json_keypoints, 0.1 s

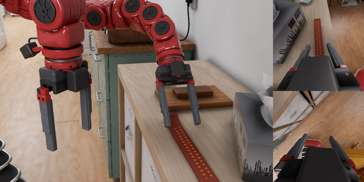R 716 -109 79, 0 0 -100, 0 -100 0, 80. L 840 123 42, 50 -50 -71, -70 -71 0, 60. Camera 1109 -462 377, -52 77 -38, 83 56 0
{"right": {"points": [716.4, -109.4, 199.1, 716.0, -59.3, 79.2, 715.9, -159.3, 79.1]}, "left": {"points": [780.0, 182.6, 127.4, 812.0, 94.5, 42.5, 868.2, 151.3, 42.3]}}

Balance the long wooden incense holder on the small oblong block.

{"right": {"points": [716.2, -108.9, 190.7, 716.1, -58.9, 70.7, 716.0, -158.9, 70.7]}, "left": {"points": [779.9, 181.7, 118.8, 811.8, 93.5, 33.9, 868.1, 150.3, 33.7]}}
